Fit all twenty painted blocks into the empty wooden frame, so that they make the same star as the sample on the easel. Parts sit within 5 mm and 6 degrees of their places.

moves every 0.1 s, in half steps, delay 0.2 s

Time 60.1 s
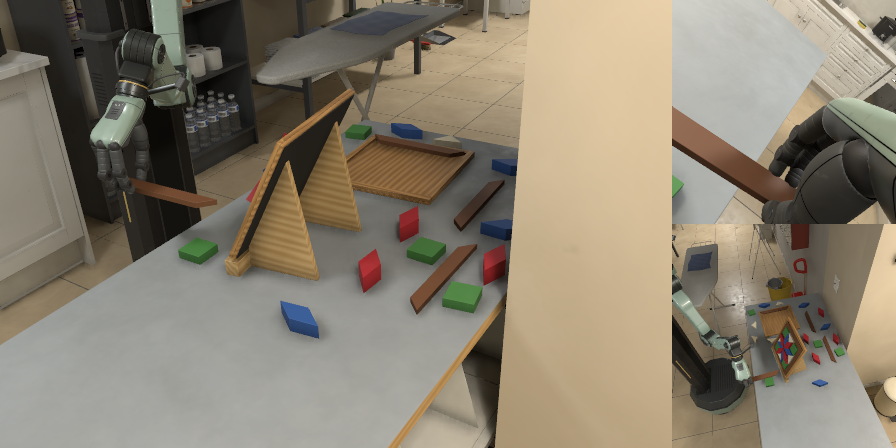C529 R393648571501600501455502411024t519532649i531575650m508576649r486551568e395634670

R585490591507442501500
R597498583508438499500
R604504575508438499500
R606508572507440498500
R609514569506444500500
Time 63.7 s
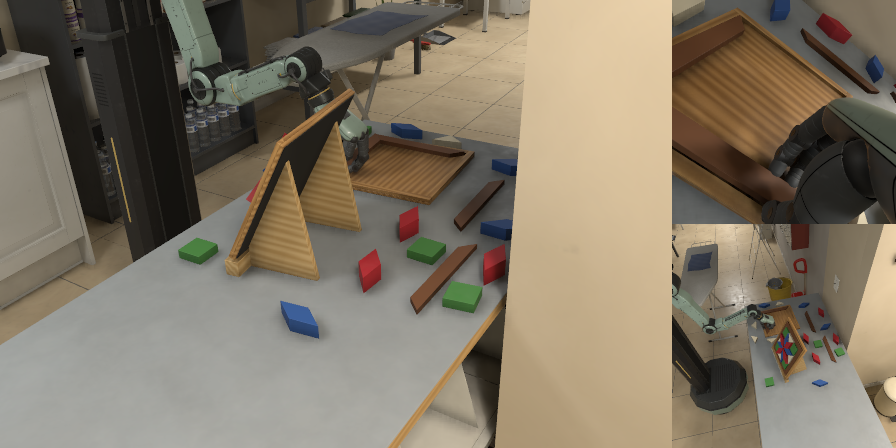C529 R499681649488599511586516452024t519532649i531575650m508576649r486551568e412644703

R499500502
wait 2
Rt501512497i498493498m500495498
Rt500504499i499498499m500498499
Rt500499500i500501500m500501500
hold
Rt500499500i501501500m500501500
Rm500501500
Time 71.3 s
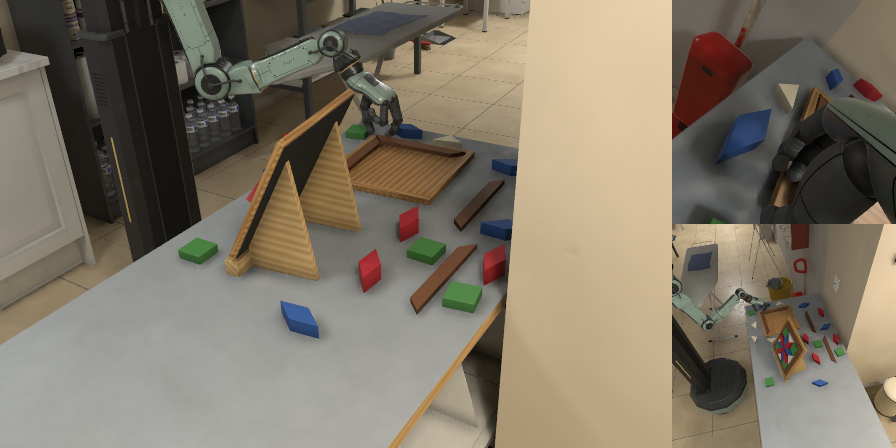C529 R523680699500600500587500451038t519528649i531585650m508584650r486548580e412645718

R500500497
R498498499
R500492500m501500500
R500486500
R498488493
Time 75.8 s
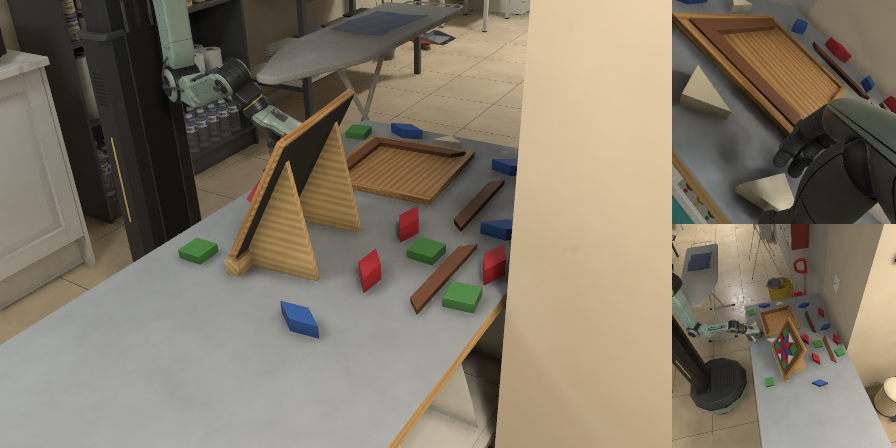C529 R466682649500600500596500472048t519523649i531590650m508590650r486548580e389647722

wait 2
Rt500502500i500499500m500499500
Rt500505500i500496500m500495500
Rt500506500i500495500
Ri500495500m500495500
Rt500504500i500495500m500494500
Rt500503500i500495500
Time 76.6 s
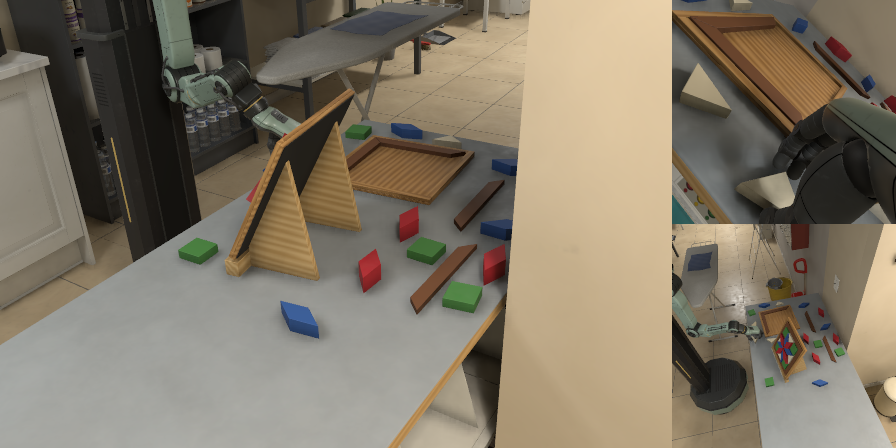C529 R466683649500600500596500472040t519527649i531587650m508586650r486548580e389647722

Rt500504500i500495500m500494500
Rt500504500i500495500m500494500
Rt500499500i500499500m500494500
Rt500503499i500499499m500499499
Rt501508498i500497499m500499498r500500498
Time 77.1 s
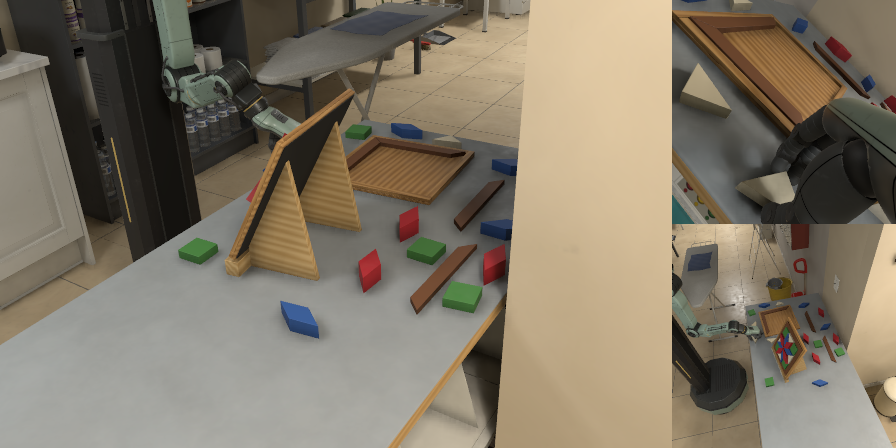C529 R466683649500600500596500472030t519531649i531580650m508579650r486548580e389647722

Rt501510498m500499498r500500496
Rt501507499
R507482501i499496499m500496499r500500496
R517460504500502500500t500506499r500500497
R549454513500508500500t500507499r500500497
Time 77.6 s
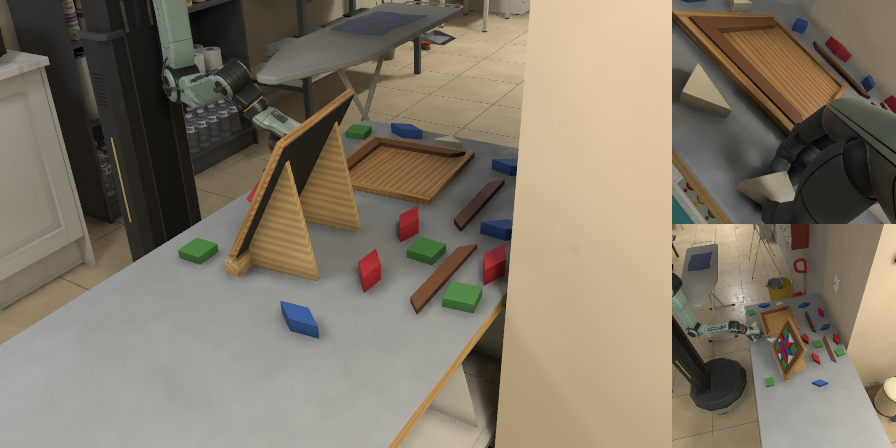C529 R466683649500600500596500472028t520532648i531580650m508579650r487548576e389647722

R586464523500512500500t500508498i499496499r500501497
R610476528500514500500t501510498i499495499m500496499r500501497
R622486530500516500500r500501497
R623494531501516498500r500501497
R620502532500516497500
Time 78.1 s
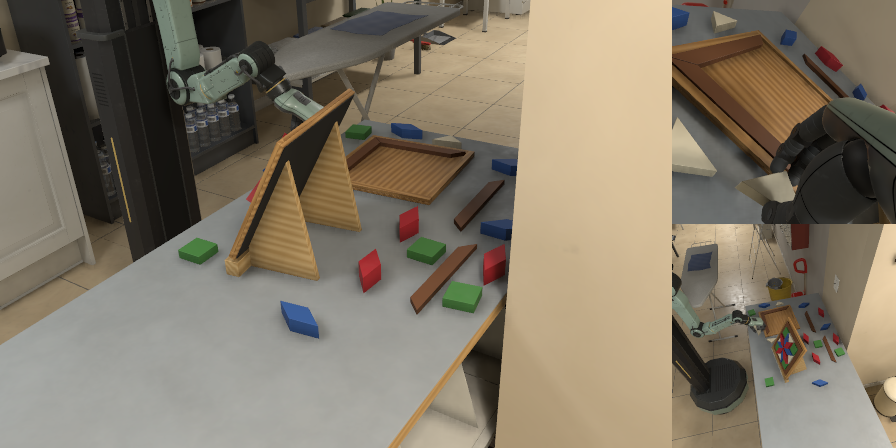C529 R479674652499600500594500465028t519532649i531580650m508578650r486549572e395647715

R601510526500514497500
R578518519500510497500r500502499
R546516510500506497500
R517508504
hold
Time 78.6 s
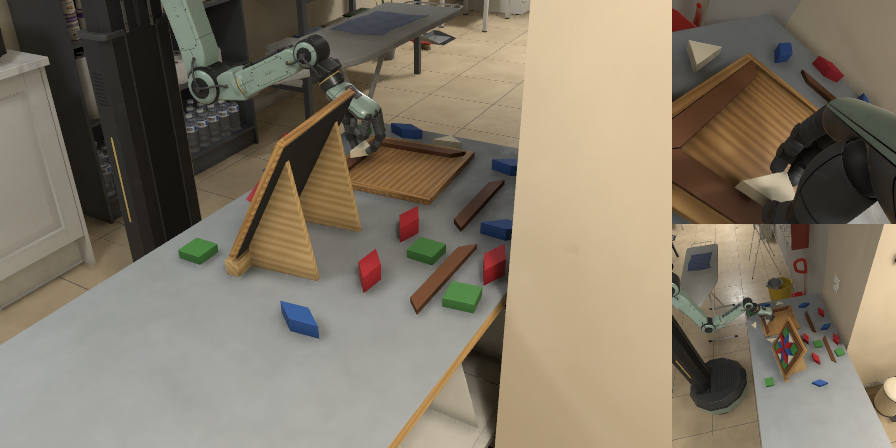C529 R512675660499600500587501451027t519532648i531580650m508578650r486551568e412644709

R497500500
hold
hold
R497502500
R497504500500498500500
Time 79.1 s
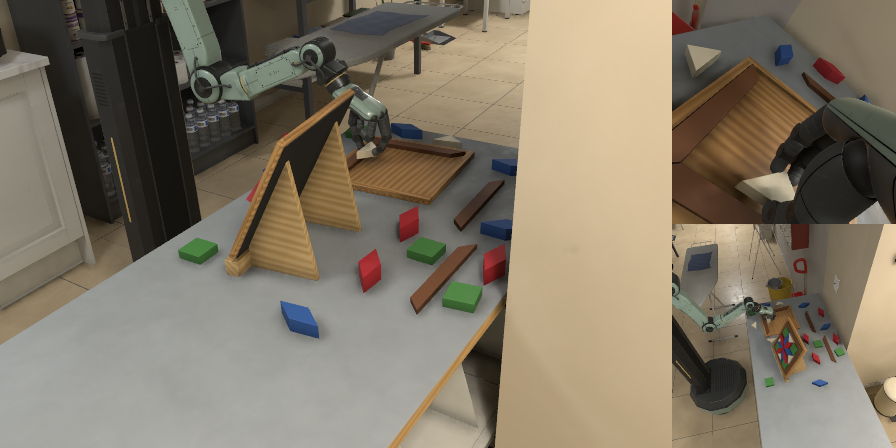C529 R514676661500600500587500451027t520532648i531580650m508578650r486552568e412644709

R497506500
R500508500
R500510500
R500510500
R499508502
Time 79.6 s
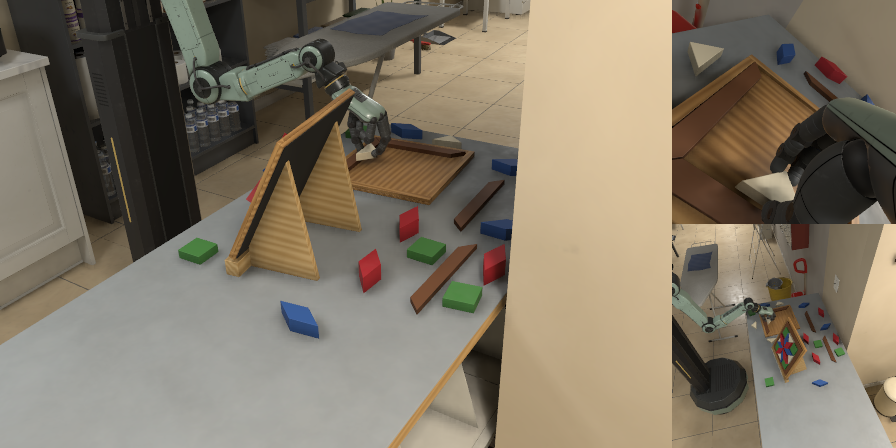C529 R514677661500600500587500451027t520532648i531580650m508578650r486552568e412644709

R497504500
R497502500
hold
hold
Rt500507499i499496499m500497499
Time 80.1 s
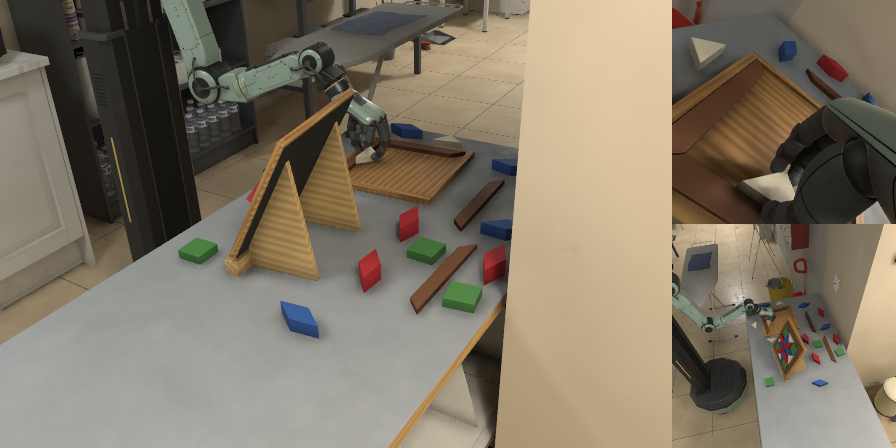C529 R514679661500600500587500451027t520532648i531580650m508578650r486552568e411645709

Rt500502500i500499500m500499500
Rt500499500i500501500m500501500
hold
Rt500499500i500501500m500501500
Ri500501500m500501500
Rt500497500i500503500m500503500
Rt500494500i500507500m500508500r500498503
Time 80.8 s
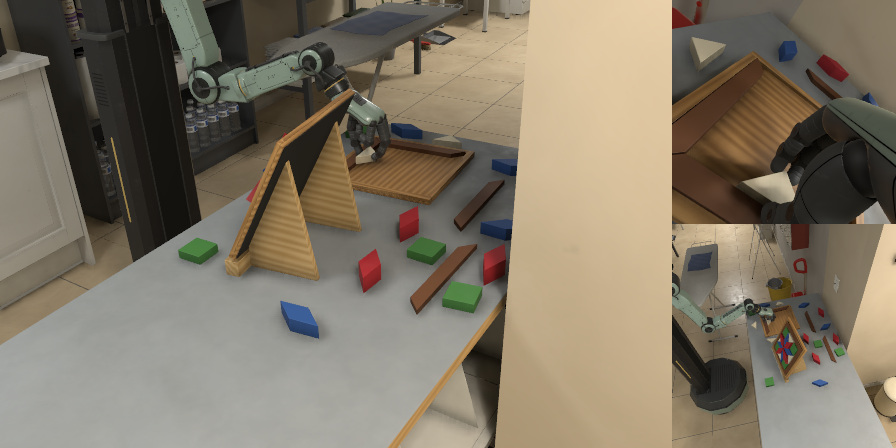C529 R514679661500600500587500451031t519531649i531581650m508580650r486552568e411645709

Ri500505500r500499506
Rt500497500m500504500r500499506
Rr500499507
Rt500501500r500499505
Rr500498505
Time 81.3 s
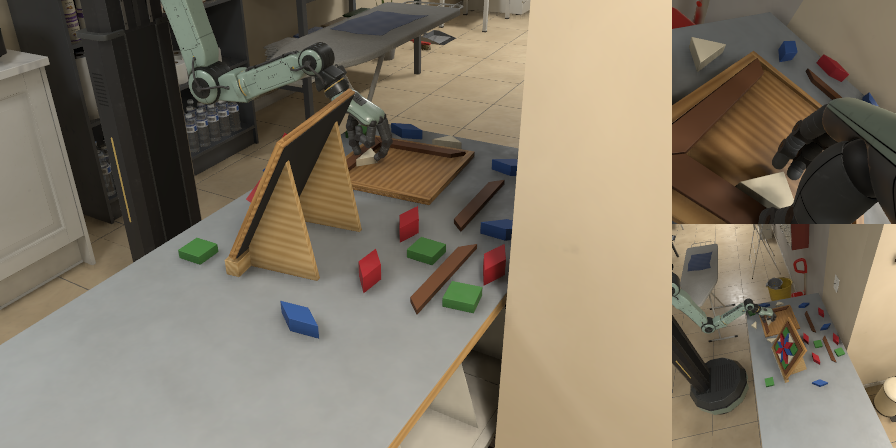C529 R514679661500600500587500451043t519525649i531587650m508587650r486551573e411645709

hold
hold
R496478502500504500500t500497500i500503500m500503500
R490456505504512498500t500493500i500506500m500506500
R477458512507530495500t500492500i500507500m500507500
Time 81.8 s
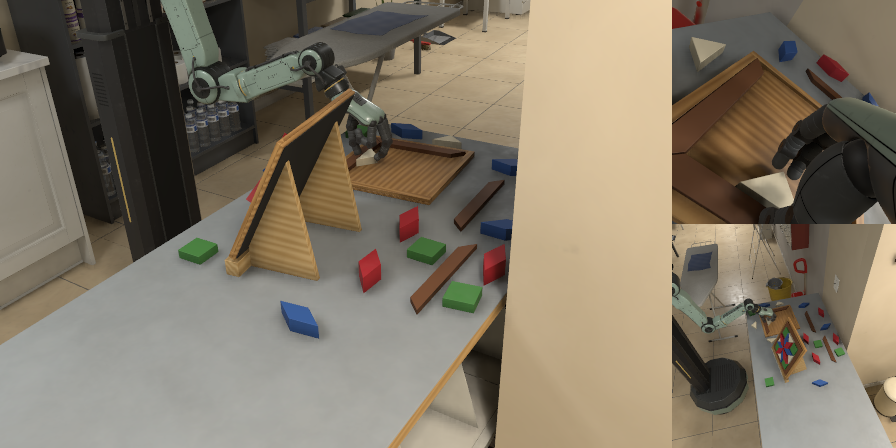C529 R514679661500600500587500451042t519526649i531587650m508587650r487548579e411645709

R463472519509548492500
R455482522512556489500
R451488524513560488500
R450494525510562488500
R450498525509562487500
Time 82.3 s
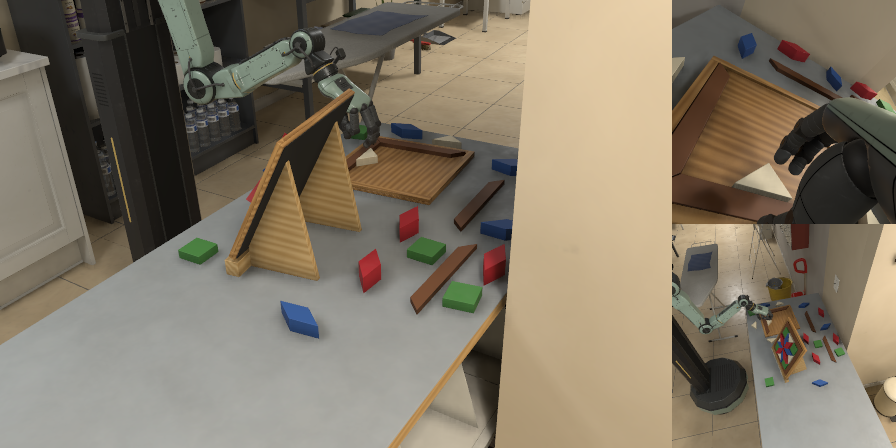C529 R506670665508600506567499425057t519518649i531594650m508594650r487548579e405646713

R450502525506562484500
R451504527505562485500
R454508526502560486500
R458512525502554486500
R465516520502544488500
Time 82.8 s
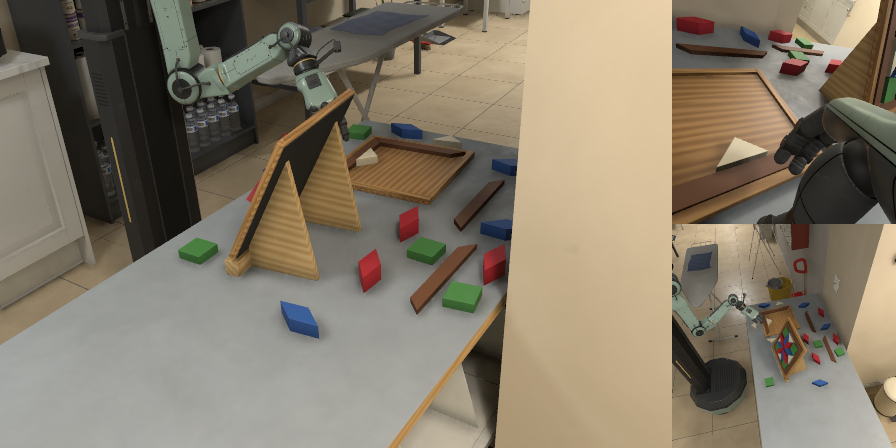C529 R493669672526596503513500401058t519518649i531594650m508594650r487548579e393647719

R474518515499532492500
R487514510500518497500
hold
hold
hold
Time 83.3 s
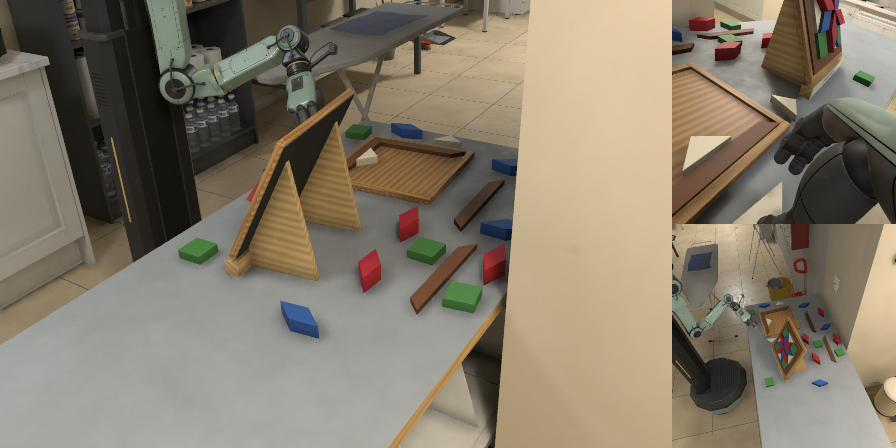C529 R486672677535593491477500403058t519518649i531594650m508594650r487548579e387647720

R500528500
R500554500
R498550499
R498532499
R500518500
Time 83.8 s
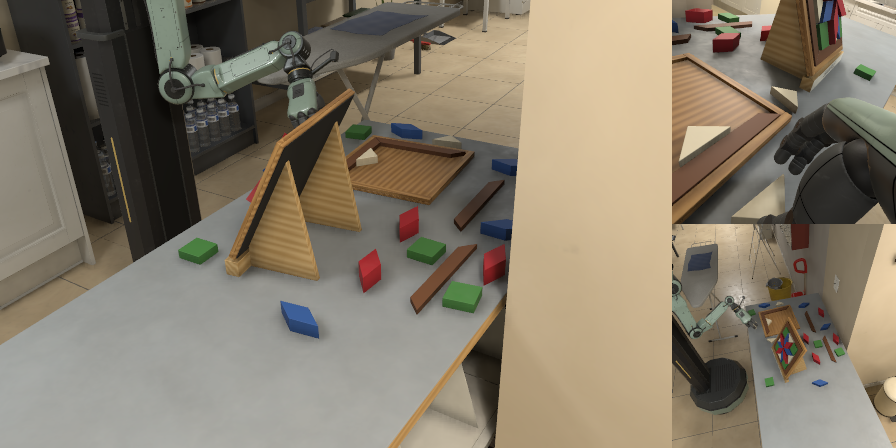C529 R486679677535593492477500403058t519518649i531594650m508594650r487548579e386647720

R500510500
hold
hold
R502482501500500500500
R502460501m501501500
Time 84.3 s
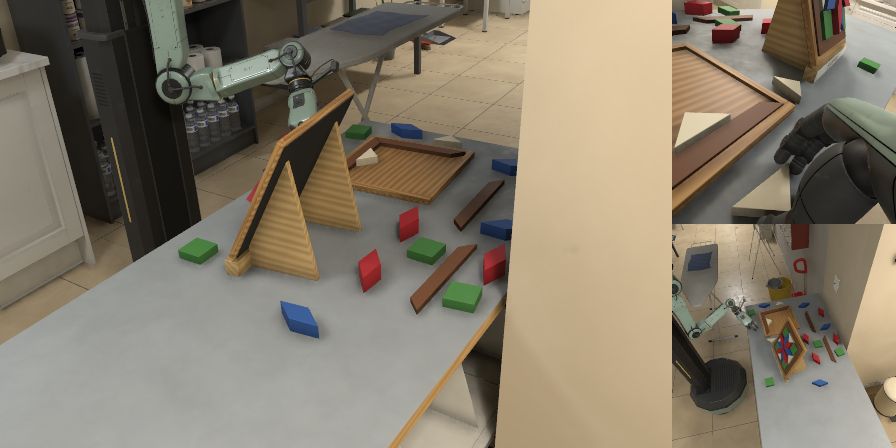C529 R486683677535593492477500403057t519518649i531594650m508594650r487548579e385647720

R500448500
R500452500
R500472500
Rm499500500
R500500500
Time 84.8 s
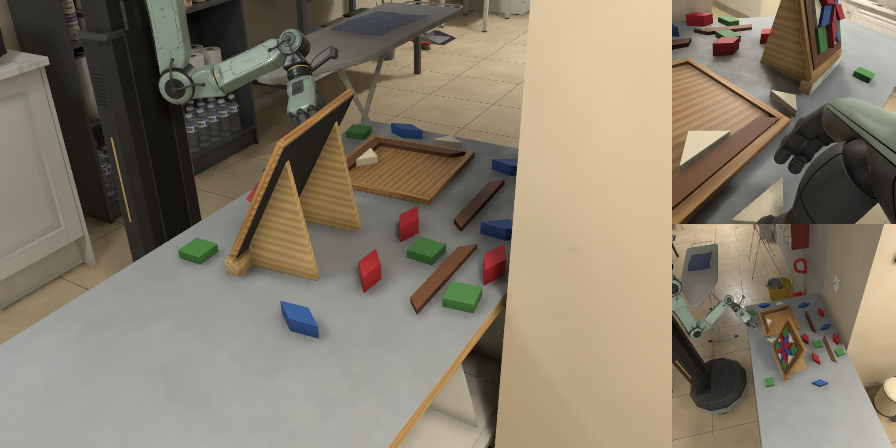C529 R486675677535593492477500403058t519517649i531594650m509595650r487548579e387647720

hold
R500504500
R500528500
R500550500
R500546500
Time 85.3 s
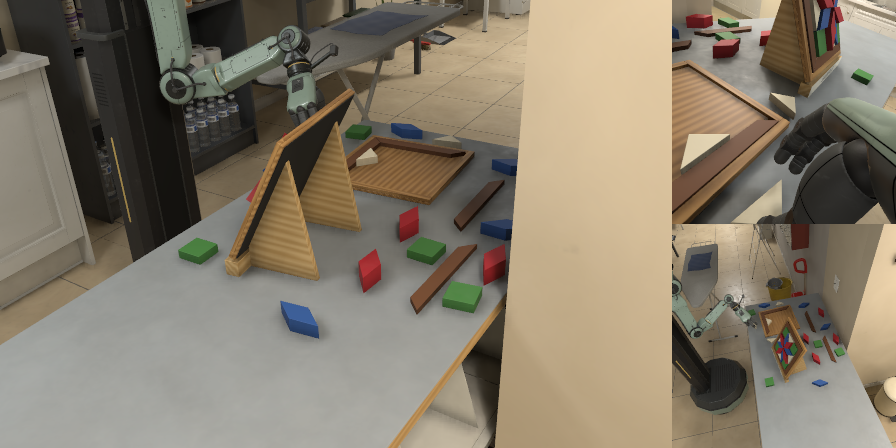C529 R486674677535593492477500403058t519517649i531594650m508595650r487548579e388647720

R499532502
R499518502
R500510500
R501504498
R500502500
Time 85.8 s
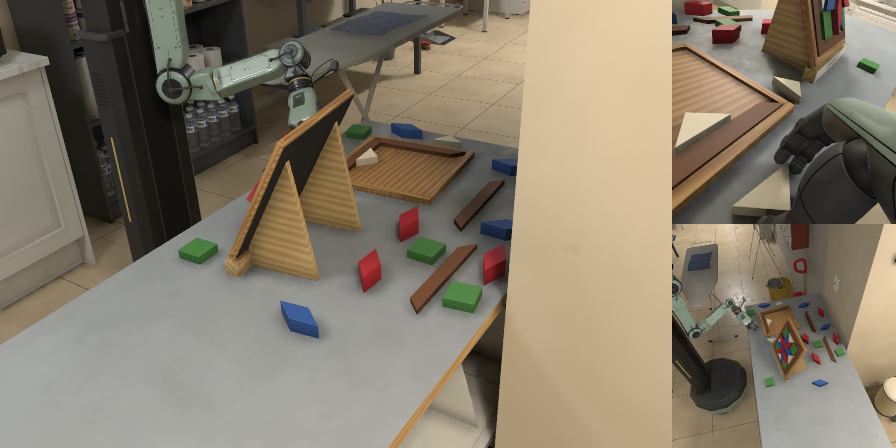C529 R486683677535593492477500403058t519517649i531594650m508595650r487548579e385647720

R500502500
hold
Rt500502500i500498500m500499500
Rt500506500i500494500m500495500
Rt500509500i500491500m500492500
Rt500510500i500495500m500489500
Rt500504500i500494500m500495500
Rt500498500m500495500
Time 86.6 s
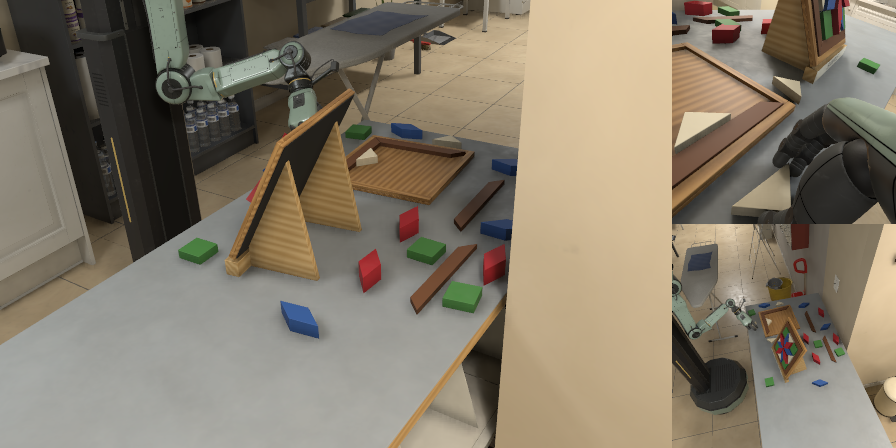C529 R485684677535593491477500403046t519523649i531588650m508590650r487548579e385647720

Rt500502499i499497499m500499499
Rt501507499i499497499m500498499r500500498
Rt501512498i499496499m500497499r500500496
Rt501512498i499495499
R501498498m500496499r500500496
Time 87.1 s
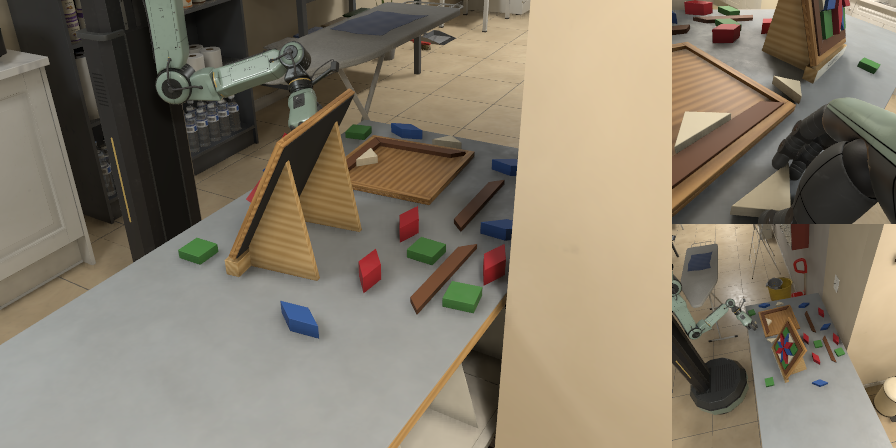C529 R486684677535593492477500403043t519524649i531586650m508586649r487548578e385647720

R510478498500492500500i499494499r500500497
R522458495500482500500m500496499r500500497
R542460491500462500500t501508499i499494499r500501497
R561472487500444500500
R568484485498438499500r500501497
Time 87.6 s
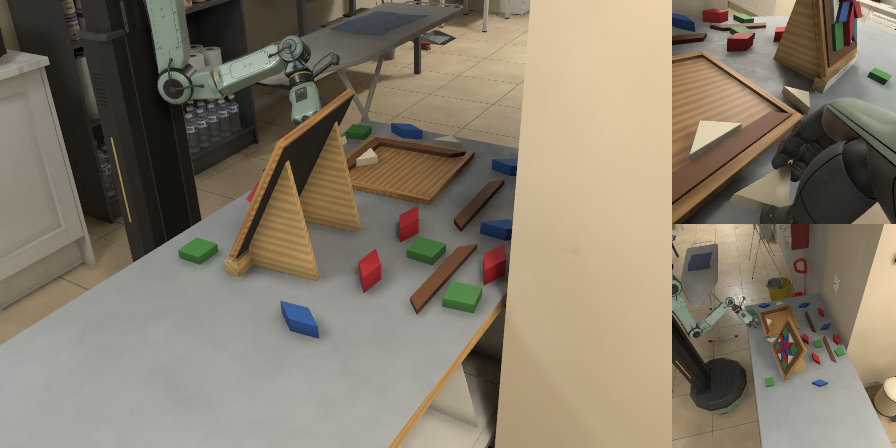C529 R489678676535594496487500401038t520528648i531586650m507584649r487548573e386647720

R570488483498438499500
R568490485500440497500t501509499i499493499m501497500r500501497
R568494485500442497500
R568496485500442497500
R568496485498440499500m500496499r500502499
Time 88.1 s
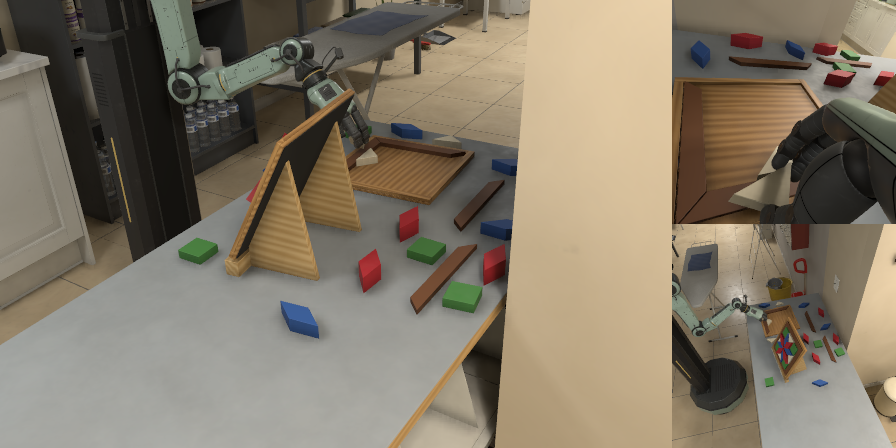C529 R508674673531594516544500410037t520529648i531585650m508584649r486550569e394647718

R570498486498438499500
R573500486501438498500
R574502484501438498500
R568504485500442497500
R560504488500448497500
